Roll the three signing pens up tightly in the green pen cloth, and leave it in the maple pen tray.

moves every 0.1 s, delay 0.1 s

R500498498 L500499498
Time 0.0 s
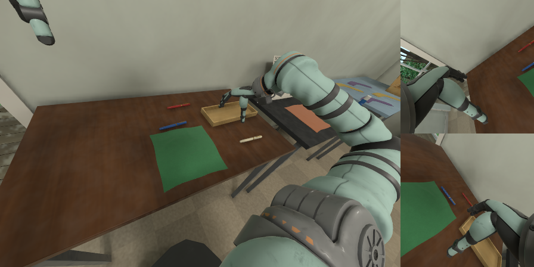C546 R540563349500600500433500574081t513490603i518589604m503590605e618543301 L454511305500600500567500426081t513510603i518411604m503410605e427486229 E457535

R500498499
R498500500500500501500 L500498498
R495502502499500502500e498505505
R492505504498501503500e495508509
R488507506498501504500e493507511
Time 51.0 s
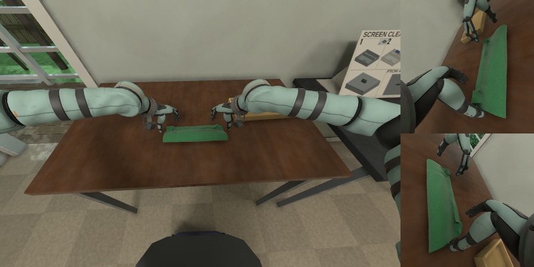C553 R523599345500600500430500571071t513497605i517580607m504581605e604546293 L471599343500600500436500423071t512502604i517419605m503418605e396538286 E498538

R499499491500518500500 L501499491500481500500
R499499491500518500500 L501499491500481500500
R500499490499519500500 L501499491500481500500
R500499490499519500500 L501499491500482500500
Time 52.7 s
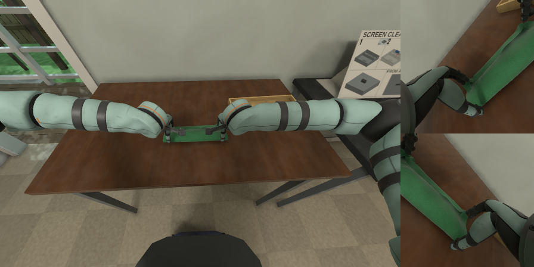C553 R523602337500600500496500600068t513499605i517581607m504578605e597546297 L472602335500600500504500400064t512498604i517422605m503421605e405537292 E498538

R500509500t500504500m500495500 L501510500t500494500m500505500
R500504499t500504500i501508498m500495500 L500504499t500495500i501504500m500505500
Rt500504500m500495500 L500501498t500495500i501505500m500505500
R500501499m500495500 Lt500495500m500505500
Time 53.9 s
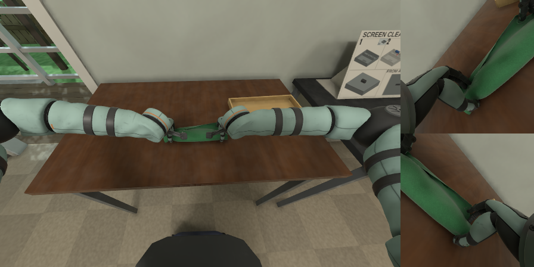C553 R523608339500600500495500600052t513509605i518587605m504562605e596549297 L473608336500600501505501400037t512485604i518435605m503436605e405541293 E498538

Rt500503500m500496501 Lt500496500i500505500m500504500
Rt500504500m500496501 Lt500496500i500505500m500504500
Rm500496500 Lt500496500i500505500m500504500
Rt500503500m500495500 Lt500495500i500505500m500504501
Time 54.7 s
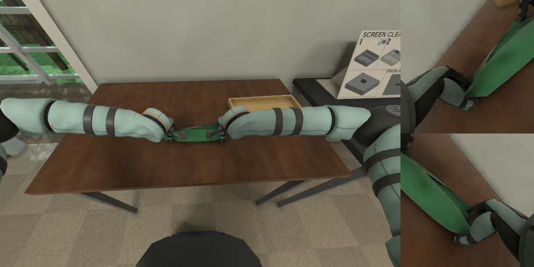C553 R523608339500600500495500600044t513513605i518587605m504552605e596549297 L473608337500600501505501400022t512478605i518443606m504445605e405541293 E498538

Rt500504500 Lt500495500i500506500m500505500
Rt500505500m500495500 Lt500494500i500507500m500505500
Rm500495500 Lt500494500i500507500m500505500
Rt500506499m500495500 Lt500494499i500508499m500505500
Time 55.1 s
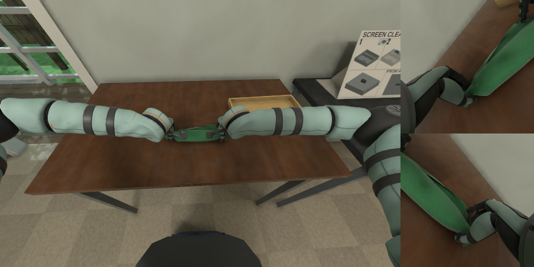C553 R523608339500600500495500600039t513515605i518587605m503547605e596549298 L473608337500600501505501400010t513473605i518449606m504451605e405541293 E498538

Rm500495500 Lt500493499i500502499m500505500
Rt500506499m500495500 Lt500493500m500506500
Rt500504500m500496500 Lm500506499
R500499499 L500501498t500496498i500504499m500502499
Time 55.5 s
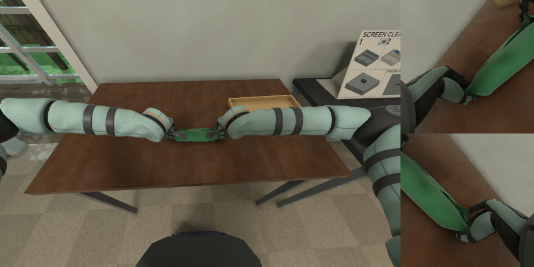C553 R523608339500600500495500600031t513520604i518587605m503540605e596549297 L473608337500600501505501400003t513470605i518452606m504456606e405541293 E498538

R500493499t500503500 L500496498t500490496i499509498m500504498
R499487499t500504500 L500489499t501486495i499512497m500506497
R499481499t500504500 L501481499t501485495i499511497
R499477498 L501477498
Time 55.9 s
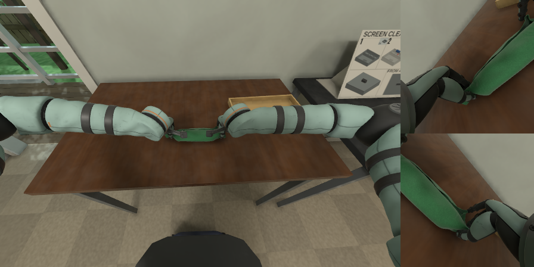C553 R523607338500600500495500600027t513523605i518587605m503538605e596548297 L473607336500600500505500400001t513469605i518454606m503456606e405539292 E498538

R500474498t500504500 L501474498
R500472499t500504500 L501472499
R499476499t500504500 L500475499
R500482499t499504500 L500481499
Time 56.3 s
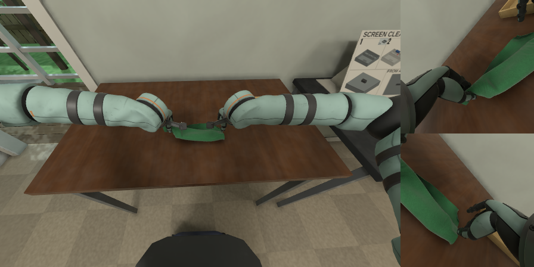C553 R523595338500600500495500600022t513527605i518587605m503538605e597541297 L473595336500600501505501400000t513469605i518456606m503457606e405533291 E498538

R500489499t499504500 L500489499
Rt500504500m500501500
Rt500504500m500504500
Rt500505500m500503500
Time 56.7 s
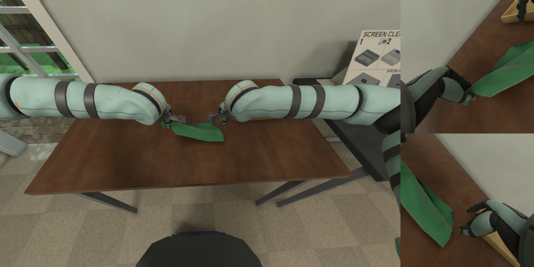C553 R523591338500600500495500600019t513531605i518587605m503538605e597539297 L473591336500600501505501400000t513469605i518456606m503457606e404530291 E498538

Rt500503500i500499501
Rt500504498i500496501m500499499 L500498499
Rt500502499i500497500m501500500
Rt500502500i500498500m501500500
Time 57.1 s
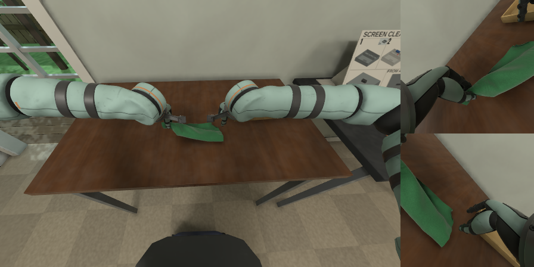C553 R523591338500600500495500600015t513535605i518585606m503542605e597539297 L473591336500600500505500400000t513469605i518456606m503457606e404530291 E498538

Ri500501499m500501500
Ri500502499 L500499499
Rm499499500
Ri500503498m500499500
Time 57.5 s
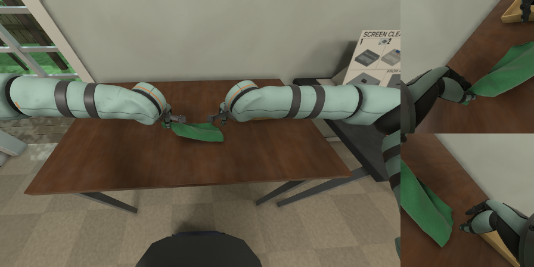C553 R523591338500600500495500600012t513536605i517580607m504542605e597539297 L473591336500600500505500400000t513469605i518456606m503457606e404530291 E498538

Rt500503499i500507499
Rt500507497i500504499m501498498
Rt499500500i500503499m500499500
Rt499499500i500498499
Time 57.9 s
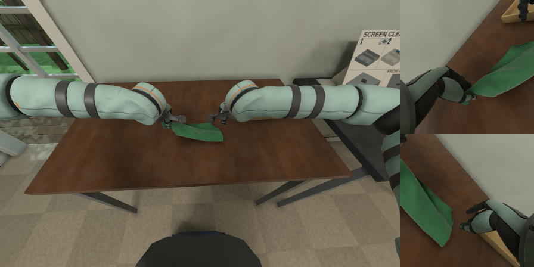C553 R523591338500600500495500600011t514539604i517583606m504542605e597539297 L473591336500600500505500400000t513469605i518456606m503457606e404530291 E498538

hold
Ri500497499
Ri500496500
Ri500495500
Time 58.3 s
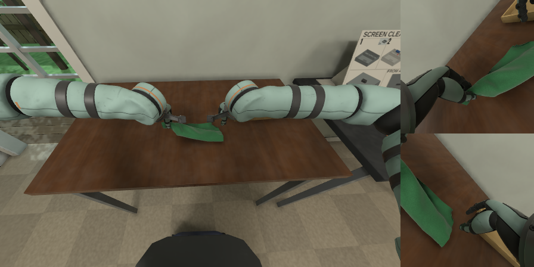C553 R523591338500600500495500600011t513537604i517580605m503542606e597539297 L473591336500600500505500400000t513469605i518456606m503457606e404530291 E498538

Ri500494500
Ri500495500
Ri500495500
Ri500495500
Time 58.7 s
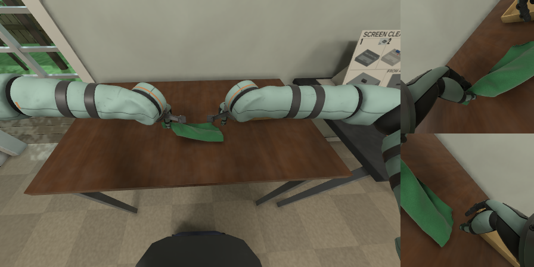C553 R523591338500600500495500600008t513537604i517573605m503542606e597539297 L473591336500600500505500400000t513469605i518456606m503457606e404530291 E498538

Ri500495500
Ri500495500
Ri500495500
Ri500495500
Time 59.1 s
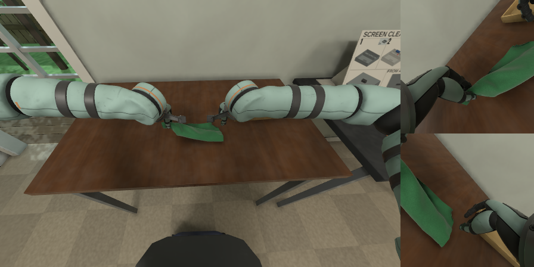C553 R523591338500600500495500600005t513537604i517568605m503542606e597539297 L473591336500600500505500400000t513469605i518456606m503457606e404530291 E498538

Rt500493500i500484500m500510500 L500499499
R499500499t500485500i500491500m500513500 L499503499
R499502499t500480500i501500500m500515500 L497507499
R499503499t500479500i500512500m500515500 L496509499
